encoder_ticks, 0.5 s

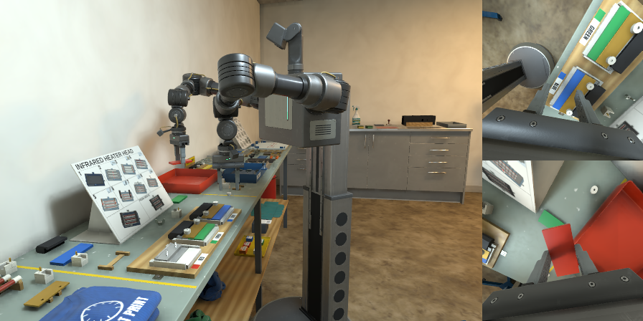R joints 110 48 -118 117 -72 6 -35, 462 -338 182, 0 0 -100, 20 -98 0, 46. L joints 101 11 -111 124 -68 -1 91, 391 94 146, 0 0 -100, 94 -34 0, 48. Torso joints 832. Base. Camera 816 1186 461, -39 -90 -18, -91 40 -2
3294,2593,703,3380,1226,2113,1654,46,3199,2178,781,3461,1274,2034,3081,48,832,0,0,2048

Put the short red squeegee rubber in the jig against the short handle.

3294,2592,704,3382,1226,2110,1655,38,3199,2178,781,3464,1274,2033,3083,48,832,0,0,2245
